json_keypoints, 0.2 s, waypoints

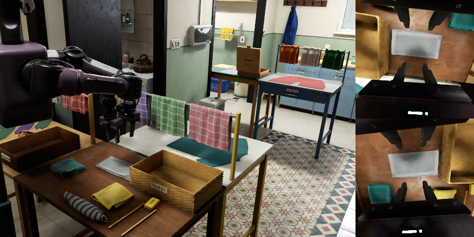R 467 25 191, 12 4 -99, 23 -97 -1, 42. L 570 47 190, -12 -3 -99, -23 97 0, 42. Base. Camera -319 -1223 839, 66 67 -34, 72 -69 3
{"right": {"points": [453.1, 20.5, 310.5, 460.3, 55.0, 191.7, 474.3, -5.6, 191.2]}, "left": {"points": [584.2, 50.8, 309.4, 562.7, 77.6, 190.3, 576.7, 17.3, 190.3]}, "base": [0.0, 0.0, 0.000]}

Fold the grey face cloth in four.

{"right": {"points": [452.9, 21.2, 265.0, 459.2, 55.9, 146.1, 474.1, -4.5, 145.6]}, "left": {"points": [583.2, 50.2, 263.9, 561.9, 77.5, 144.9, 575.9, 17.1, 144.7]}, "base": [0.2, -0.3, -0.001]}
